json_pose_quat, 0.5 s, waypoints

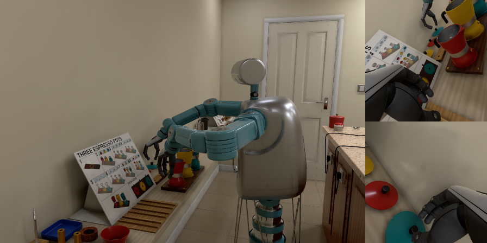R 680 -172 62, 0 0 -100, 96 26 0, 26, tips 15 26 125, 24 67 126, 7 67 126. L 416 271 132, 1 0 -100, -82 57 0, 26, tips 15 -26 125, 24 -67 125, 6 -67 126. Base. Camera -18 1403 551, 30 -94 -16, -95 -31 0
{"right": {"position": [0.680, -0.172, 0.062], "rotation": [0.002, -0.607, -0.795, 0.000], "gripper": 0.026, "thumb": [0.015, 0.026, 0.125], "index": [0.024, 0.067, 0.126], "middle": [0.007, 0.067, 0.126]}, "left": {"position": [0.416, 0.271, 0.132], "rotation": [0.003, -0.461, 0.887, 0.000], "gripper": 0.026, "thumb": [0.015, -0.026, 0.125], "index": [0.024, -0.067, 0.125], "middle": [0.006, -0.067, 0.126]}, "base": [0.000, 0.000, 0.000]}

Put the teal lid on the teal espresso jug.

{"right": {"position": [0.680, -0.172, 0.035], "rotation": [0.001, -0.606, -0.795, 0.001], "gripper": 0.010, "thumb": [0.015, 0.035, 0.125], "index": [0.024, 0.057, 0.126], "middle": [0.007, 0.059, 0.126]}, "left": {"position": [0.416, 0.272, 0.132], "thumb": [0.015, -0.026, 0.124], "index": [0.024, -0.066, 0.125]}}
